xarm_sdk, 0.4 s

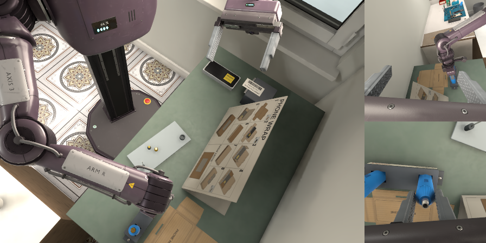R 560 -119 114, 0 0 -100, -53 85 0, 32. L 441 142 567, 58 -69 -42, -81 -43 -41, 110. Base. Camera 635 -167 974, -29 30 -91, 53 84 10
right.set_servo_cartesian([560.1, -119.3, 114.2, -179.8, -0.2, -148.3])
right.set_gripper_position(244)
left.set_servo_cartesian([441.1, 141.8, 566.8, -135.8, -54.1, -100.2])
left.set_gripper_position(850)
base.move(0.0, 0.0, 0.0)

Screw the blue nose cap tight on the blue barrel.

right.set_servo_cartesian([560.1, -119.2, 114.4, -179.9, 0.0, -198.1])
right.set_gripper_position(352)
left.set_servo_cartesian([440.8, 141.8, 566.7, -135.7, -54.0, -100.3])
base.move(0.1, 0.0, 0.0)
